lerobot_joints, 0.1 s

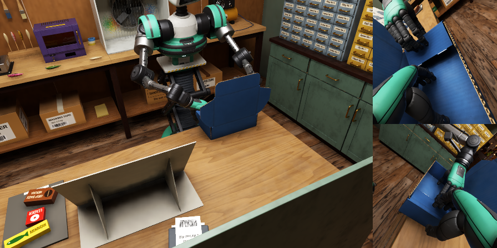R joints 64 24 -36 59 85 -89 -72, 589 -134 871, -1 10 -99, -1 99 10, 47, tips 16 27 125, 21 85 127, 4 91 126, -12 93 121, -28 95 107. L joints 60 13 -41 60 68 -73 -53, 602 31 816, 2 -1 -100, -22 98 -2, 83, tips 15 4 124, 21 -94 126, 4 -94 125, -13 -97 122, -27 -96 107. Torso joints 230. Base. Camera 1536 -544 1584, -77 27 -58, 37 93 -6
{"right_j1.pos": 63.7, "right_j2.pos": 23.9, "right_j3.pos": -36.4, "right_j4.pos": 58.8, "right_j5.pos": 84.9, "right_j6.pos": -88.8, "right_j7.pos": -71.9, "right_grip.pos": 48, "right_thumb_x.pos": 15.9, "right_thumb_y.pos": 26.7, "right_thumb_z.pos": 125.4, "right_index_x.pos": 20.8, "right_index_y.pos": 85.3, "right_index_z.pos": 126.9, "right_middle_x.pos": 4.0, "right_middle_y.pos": 91.1, "right_middle_z.pos": 125.5, "right_ring_x.pos": -12.2, "right_ring_y.pos": 93.4, "right_ring_z.pos": 121.3, "right_little_x.pos": -27.8, "right_little_y.pos": 94.9, "right_little_z.pos": 106.9, "left_j1.pos": 60.0, "left_j2.pos": 12.9, "left_j3.pos": -41.0, "left_j4.pos": 60.0, "left_j5.pos": 68.0, "left_j6.pos": -73.4, "left_j7.pos": -53.4, "left_grip.pos": 87, "left_thumb_x.pos": 14.6, "left_thumb_y.pos": 3.9, "left_thumb_z.pos": 123.8, "left_index_x.pos": 21.0, "left_index_y.pos": -94.0, "left_index_z.pos": 125.9, "left_middle_x.pos": 4.2, "left_middle_y.pos": -94.5, "left_middle_z.pos": 124.8, "left_ring_x.pos": -12.7, "left_ring_y.pos": -96.5, "left_ring_z.pos": 121.7, "left_little_x.pos": -27.3, "left_little_y.pos": -95.7, "left_little_z.pos": 106.7, "t1.pos": 230.1, "forward.pos": 0.0, "left.pos": 0.0, "turn_left.pos": 0.0}

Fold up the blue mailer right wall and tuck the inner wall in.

{"right_j1.pos": 64.2, "right_j2.pos": 22.9, "right_j3.pos": -37.7, "right_j4.pos": 57.2, "right_j5.pos": 83.3, "right_j6.pos": -88.2, "right_j7.pos": -72.2, "right_grip.pos": 68, "right_thumb_x.pos": 14.9, "right_thumb_y.pos": 5.7, "right_thumb_z.pos": 124.4, "right_index_x.pos": 20.8, "right_index_y.pos": 88.3, "right_index_z.pos": 122.9, "right_middle_x.pos": 4.0, "right_middle_y.pos": 87.1, "right_middle_z.pos": 125.5, "right_ring_x.pos": -12.2, "right_ring_y.pos": 88.4, "right_ring_z.pos": 121.3, "right_little_x.pos": -27.8, "right_little_y.pos": 89.9, "right_little_z.pos": 108.9, "left_j1.pos": 59.6, "left_j2.pos": 12.3, "left_j3.pos": -41.4, "left_j4.pos": 57.5, "left_j5.pos": 67.9, "left_j6.pos": -72.7, "left_j7.pos": -55.0, "left_grip.pos": 85, "left_thumb_x.pos": 14.7, "left_thumb_y.pos": 1.0, "left_thumb_z.pos": 125.0, "left_index_x.pos": 21.0, "left_index_y.pos": -94.9, "left_index_z.pos": 125.6, "left_middle_x.pos": 4.0, "left_middle_y.pos": -94.5, "left_middle_z.pos": 125.5, "left_ring_x.pos": -12.7, "left_ring_y.pos": -96.7, "left_ring_z.pos": 121.7, "left_little_x.pos": -27.6, "left_little_y.pos": -96.4, "left_little_z.pos": 106.5, "t1.pos": 229.0, "forward.pos": -0.1, "left.pos": -0.1, "turn_left.pos": 0.0}
